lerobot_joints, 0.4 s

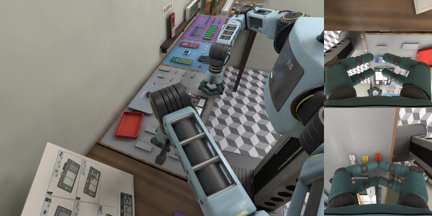R joints 75 64 -94 140 -108 78 84, 307 -162 2, 1 10 -100, -99 12 0, 0, tips 19 -6 110, 19 7 109, -19 6 109, -19 -6 109. L joints 86 74 -77 125 -80 93 45, 380 246 131, -2 -14 -99, 99 -12 0, 16, tips 19 16 109, 19 -16 109, -19 -16 109, -19 15 109. Torso joints 618. Base. Camera 318 499 586, 24 -64 -73, -95 -30 -5
{"right_j1.pos": 75.0, "right_j2.pos": 64.3, "right_j3.pos": -94.5, "right_j4.pos": 140.1, "right_j5.pos": -107.5, "right_j6.pos": 78.1, "right_j7.pos": 83.8, "right_grip.pos": 0, "right_thumb_x.pos": 18.6, "right_thumb_y.pos": -6.4, "right_thumb_z.pos": 109.6, "right_index_x.pos": 18.6, "right_index_y.pos": 7.2, "right_index_z.pos": 109.3, "right_middle_x.pos": -18.6, "right_middle_y.pos": 5.8, "right_middle_z.pos": 108.6, "right_ring_x.pos": -18.6, "right_ring_y.pos": -5.5, "right_ring_z.pos": 108.5, "left_j1.pos": 86.2, "left_j2.pos": 74.2, "left_j3.pos": -76.8, "left_j4.pos": 125.1, "left_j5.pos": -79.7, "left_j6.pos": 92.9, "left_j7.pos": 44.6, "left_grip.pos": 14, "left_thumb_x.pos": 18.6, "left_thumb_y.pos": 16.1, "left_thumb_z.pos": 109.4, "left_index_x.pos": 18.6, "left_index_y.pos": -15.6, "left_index_z.pos": 109.2, "left_middle_x.pos": -18.6, "left_middle_y.pos": -15.6, "left_middle_z.pos": 109.2, "left_ring_x.pos": -18.6, "left_ring_y.pos": 15.5, "left_ring_z.pos": 109.1, "t1.pos": 617.5, "forward.pos": 0.0, "left.pos": 0.0, "turn_left.pos": 0.0}

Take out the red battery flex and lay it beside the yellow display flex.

{"right_j1.pos": 75.5, "right_j2.pos": 63.9, "right_j3.pos": -96.0, "right_j4.pos": 139.7, "right_j5.pos": -108.2, "right_j6.pos": 77.4, "right_j7.pos": 84.0, "right_grip.pos": 0, "right_thumb_x.pos": 18.6, "right_thumb_y.pos": -8.8, "right_thumb_z.pos": 109.5, "right_index_x.pos": 18.6, "right_index_y.pos": 9.3, "right_index_z.pos": 109.4, "right_middle_x.pos": -18.6, "right_middle_y.pos": 8.0, "right_middle_z.pos": 108.6, "right_ring_x.pos": -18.6, "right_ring_y.pos": -7.7, "right_ring_z.pos": 108.6, "left_j1.pos": 86.1, "left_j2.pos": 74.2, "left_j3.pos": -76.9, "left_j4.pos": 125.2, "left_j5.pos": -79.8, "left_j6.pos": 92.8, "left_j7.pos": 44.6, "left_grip.pos": 14, "left_thumb_x.pos": 18.6, "left_thumb_y.pos": 16.2, "left_thumb_z.pos": 109.5, "left_index_x.pos": 18.6, "left_index_y.pos": -15.9, "left_index_z.pos": 109.3, "left_middle_x.pos": -18.6, "left_middle_y.pos": -15.9, "left_middle_z.pos": 109.3, "left_ring_x.pos": -18.6, "left_ring_y.pos": 15.7, "left_ring_z.pos": 109.3, "t1.pos": 618.3, "forward.pos": -0.2, "left.pos": -0.2, "turn_left.pos": 0.0}
